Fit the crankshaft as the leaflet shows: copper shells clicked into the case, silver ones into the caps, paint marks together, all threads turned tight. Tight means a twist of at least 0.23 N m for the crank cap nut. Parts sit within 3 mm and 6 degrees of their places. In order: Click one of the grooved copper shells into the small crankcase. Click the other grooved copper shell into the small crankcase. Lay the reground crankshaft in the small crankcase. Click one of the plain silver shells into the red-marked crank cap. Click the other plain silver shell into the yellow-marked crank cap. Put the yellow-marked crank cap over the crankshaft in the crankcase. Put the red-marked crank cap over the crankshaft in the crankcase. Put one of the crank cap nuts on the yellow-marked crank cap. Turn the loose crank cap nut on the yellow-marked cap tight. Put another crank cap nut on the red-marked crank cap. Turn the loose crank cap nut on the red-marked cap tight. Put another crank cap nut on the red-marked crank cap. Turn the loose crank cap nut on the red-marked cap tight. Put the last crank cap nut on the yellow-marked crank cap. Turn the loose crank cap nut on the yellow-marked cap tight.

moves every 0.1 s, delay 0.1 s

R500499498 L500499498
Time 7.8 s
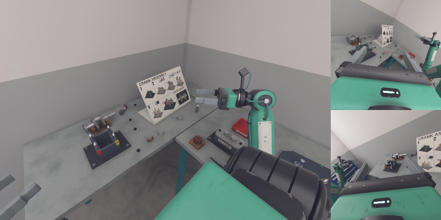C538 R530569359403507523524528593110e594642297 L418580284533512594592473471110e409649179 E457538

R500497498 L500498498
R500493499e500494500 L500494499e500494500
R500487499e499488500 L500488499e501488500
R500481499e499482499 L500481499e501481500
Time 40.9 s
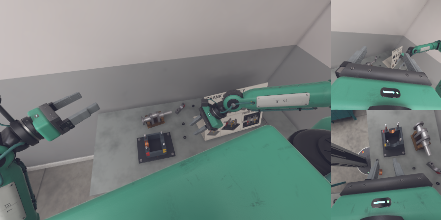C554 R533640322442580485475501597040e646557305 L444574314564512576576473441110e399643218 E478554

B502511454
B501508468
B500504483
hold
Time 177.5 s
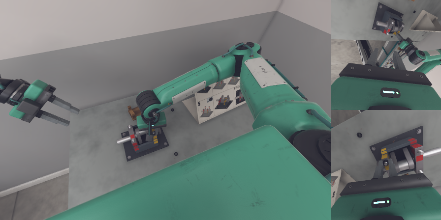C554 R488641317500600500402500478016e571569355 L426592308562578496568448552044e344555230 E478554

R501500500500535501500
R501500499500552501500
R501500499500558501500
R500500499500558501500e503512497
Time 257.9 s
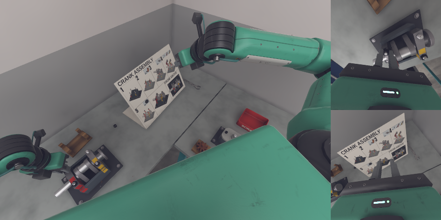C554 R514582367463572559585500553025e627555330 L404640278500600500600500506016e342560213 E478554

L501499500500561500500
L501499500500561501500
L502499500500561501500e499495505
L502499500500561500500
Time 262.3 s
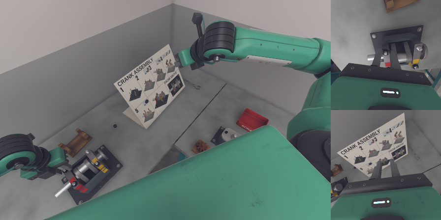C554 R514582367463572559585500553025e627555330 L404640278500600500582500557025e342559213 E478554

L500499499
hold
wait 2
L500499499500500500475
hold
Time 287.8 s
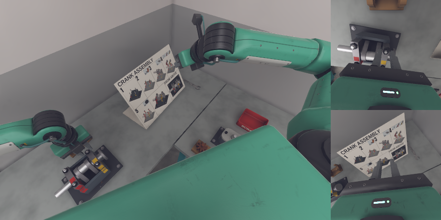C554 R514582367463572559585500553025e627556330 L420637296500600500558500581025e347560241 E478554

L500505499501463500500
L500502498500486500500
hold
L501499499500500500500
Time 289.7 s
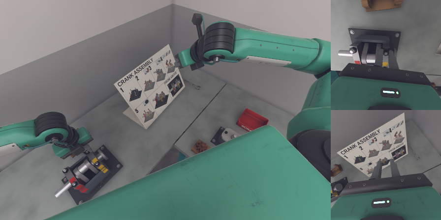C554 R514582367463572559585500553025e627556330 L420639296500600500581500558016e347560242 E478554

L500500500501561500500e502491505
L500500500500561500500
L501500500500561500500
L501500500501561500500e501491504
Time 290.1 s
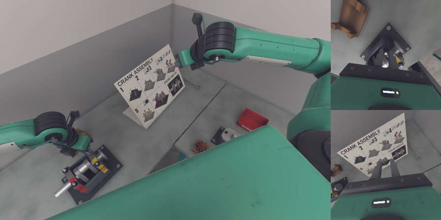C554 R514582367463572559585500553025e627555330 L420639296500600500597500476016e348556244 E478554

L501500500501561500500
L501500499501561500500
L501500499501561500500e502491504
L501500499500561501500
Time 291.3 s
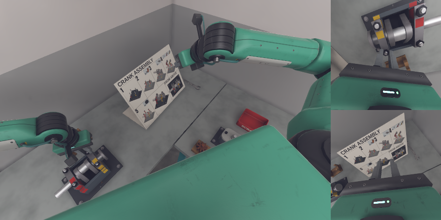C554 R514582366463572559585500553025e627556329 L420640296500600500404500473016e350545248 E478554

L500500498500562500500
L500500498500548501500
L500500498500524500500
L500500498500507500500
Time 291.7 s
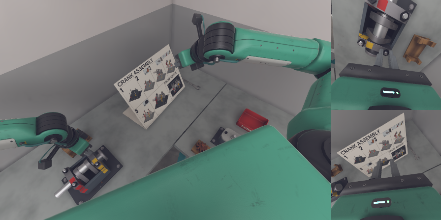C554 R514582366463572559585500553025e627556329 L419640296500600500414500551016e351542250 E478554

hold
hold
L500499498500499500510
L500499498500495500509
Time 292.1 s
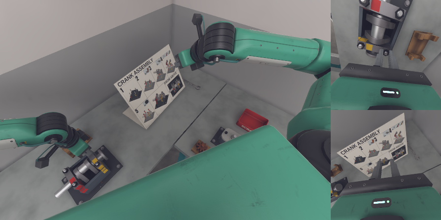C554 R514582366463572559585500553025e627556329 L420640295500600500418500557016e351542250 E478554

L500495498500475500500
L499492499500454500500e498501496
L499494499500442500500e499504497
L500497499500440500500e499507498
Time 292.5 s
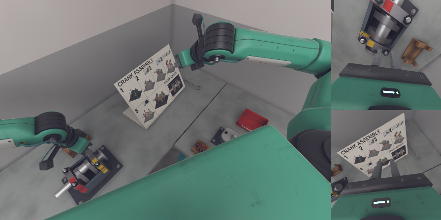C554 R514582366463572559585500553025e627556330 L420638295500600500404500526025e350542248 E478554

L501499499500439500500
L500499500501439500500e498506498
L500500499501439500500
L500499499501438499500
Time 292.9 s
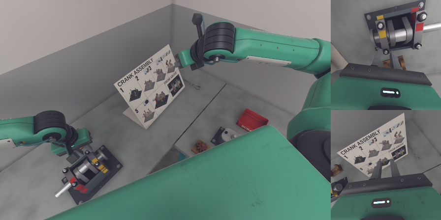C554 R514582367463572559585500553025e627556330 L420638295500600500417500444025e349545247 E478554

L500500499500439499500e498510496
L500499499500439499500
L500500499500439500500e499505499
L500499499500440500500
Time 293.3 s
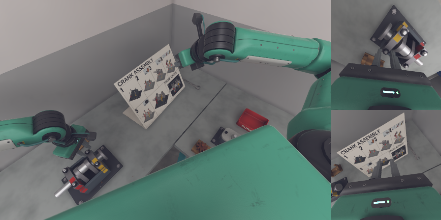C554 R514582367463572559585500553025e627555330 L420637296500600500491500400025e349548245 E478554

L500499499500439500500
L500500499500439500500e498510498
L500500499501439500500
L500499499501439500500e500506499
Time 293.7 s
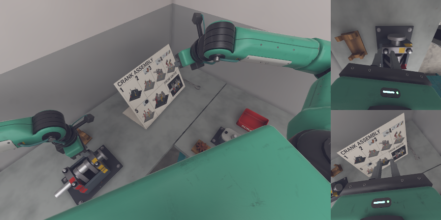C554 R514582367463572559585500553025e627556330 L420638295500600500570500429025e348552244 E478554

L501500498500439500500
L501499499500439500500
L501499499500439499500e499508497
L500499499500439500500
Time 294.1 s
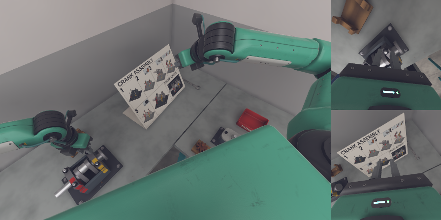C554 R514582367463572559585500553025e627556330 L420638295500600500600500508025e348556243 E478554

L500500499500439500500e500508499
L500501499501440500500
L500504499501439500500e500510498
L500506499500442500500e501508501
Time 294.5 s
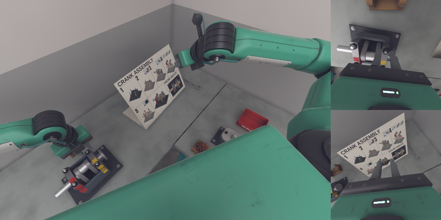C554 R514582367463572559585500553025e627556330 L420638296500600500559500581025e347559242 E478554

L500505499500463500500
hold
L500500499500498500500
hold
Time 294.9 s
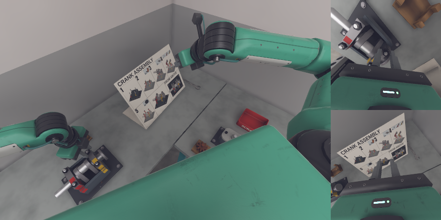C554 R514582367463572559585500553025e627556330 L420640296500600500507500600025e347561242 E478554

L501499499500500500475
hold
hold
hold
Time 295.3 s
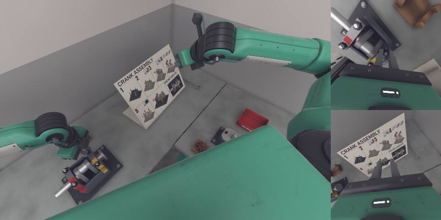C554 R514582367463572559585500553025e627555330 L420640296500600500507500600016e348561242 E478554

L500499499500504500500
L500499499500525500500
L500499499500547500500
L500499499500559500500e500491503
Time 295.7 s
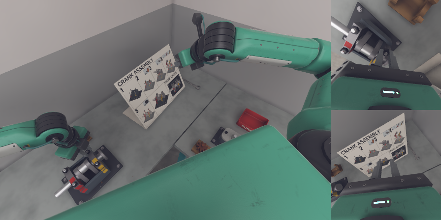C554 R514582367463572559585500553025e627555330 L420640296500600500530500596016e347561242 E478554

L500499499500560500500
L500499499500560500500e501491504
L500499499500561500500
L500499499500561500500e502491505
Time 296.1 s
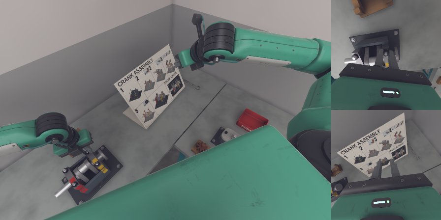C554 R514582367463572559585500553025e627556330 L420640296500600500592500540016e348558243 E478554

L500499499500561500500
L500499499500562500500e502489506
L500499499500561501500
L500499499500561501500
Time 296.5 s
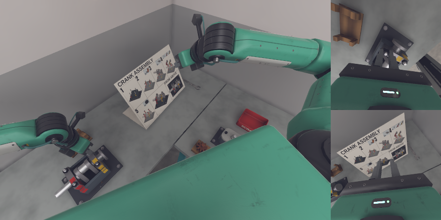C554 R514582367463572559585500553025e627555330 L420640296500600500589500455016e348554244 E478554

L500499499500561501500e502492505
L500499499500561500500
L500499499500561500500e502490505
L500499499500561500500
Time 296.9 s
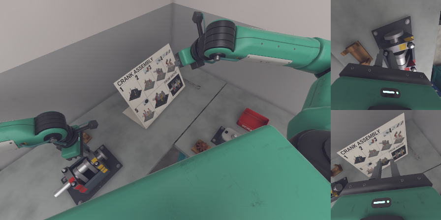C554 R514581367463572559585500553025e627555330 L420639295500600500523500403016e349550246 E478554

L500499499500561500500e503490506
L500499499501561500500
L500499499501561501500e503491505
L500499499501561501500
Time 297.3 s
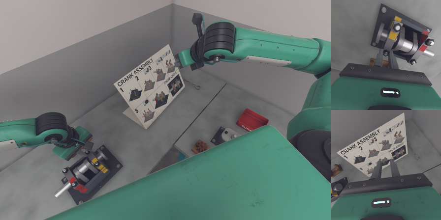C554 R514582367463572559585500553025e627556330 L419640295500600500441500420016e349547247 E478554

L500499498500562500500e503490505
L500499498500562500500
L500499498500561501500e500500501
L500499498500560501500
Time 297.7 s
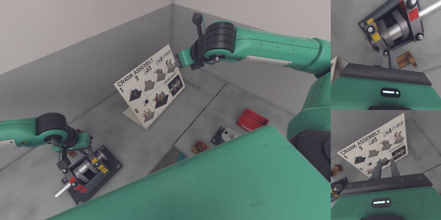C554 R514582366463572559585500553025e627555329 L419640295500600500400500494016e350543249 E478554

L500499498500557501500
L500499498500537500500
hold
hold
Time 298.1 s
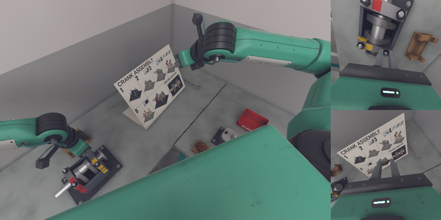C554 R514582366463572559585500553025e627556329 L420640295500600500417500556016e350543249 E478554

L500499498500500500500
hold
L500499498500500500510
L500499498500499500509
hold
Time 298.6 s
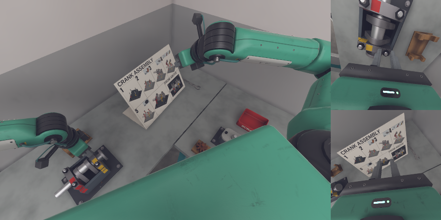C554 R514582366463572559585500553025e627556329 L420640295500600500418500557026e350543249 E478554

L500499499500498500500
L500499500500494500500
L500495500500476500500
L500492499500457500500
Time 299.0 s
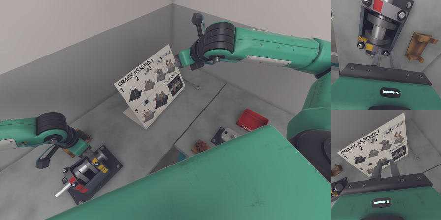C554 R514582367463572559585500553025e627556330 L419640295500600500414500550025e350543249 E478554

L500493498500446500500e499504497
L500497498500443500500e499506498
L500499499500442500500
L500500499500442500500
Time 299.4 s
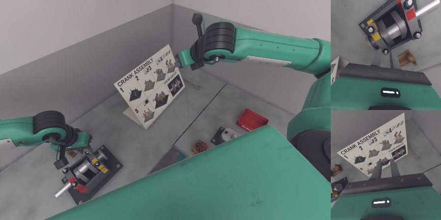C554 R514582367463572559585500553025e627556330 L420638295500600500403500476025e349545247 E478554

L500500500501441500500e499506499
L500500499501441500500
L501499499500442500500
L501500498500441499500e499510497
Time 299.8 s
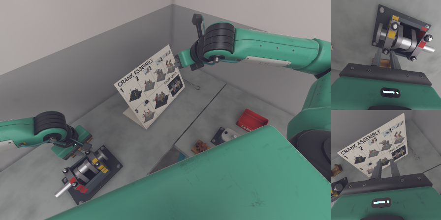C554 R514583367463572559585500553025e627556330 L420638295500600500453500412025e349548246 E478554

L500499499501441499500
L500499499500441500500e498508497
L500499500500442500500
L500500499500442500500e500507499
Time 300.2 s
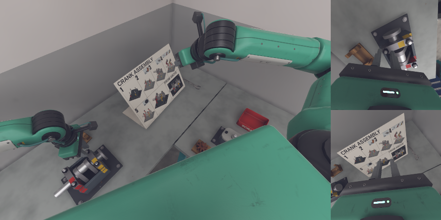C554 R514581367463572559585500553025e627555330 L420637295500600500534500406025e348551244 E478554

L500500499500442500500
L501499499501442500500e500507499
L501500499501441500500
L500500499500441500500e499507498
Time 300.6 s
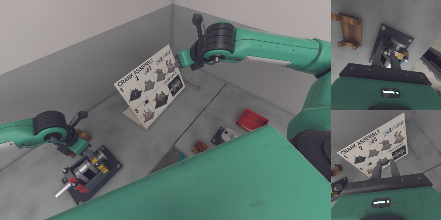C554 R514582366463572559585500553025e627555330 L420638296500600500592500462025e348555244 E478554

L500503499500441499500
L500506499500445500500e500508500
L500505499500465500500
L500502499
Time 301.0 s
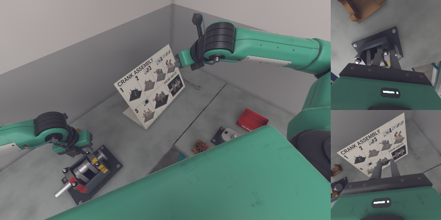C554 R514582367463572559585500553025e627555330 L420640296500600500592500539025e348559243 E478554

L500500499501498500500
hold
hold
L501499499500500500475
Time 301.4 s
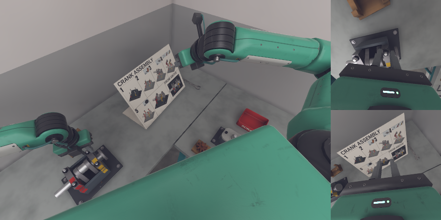C554 R514582367463572559585500553025e627555330 L420640296500600501590500544025e347559242 E478554

hold
L501499499
hold
L501499499500504500500
L501499499500525500500
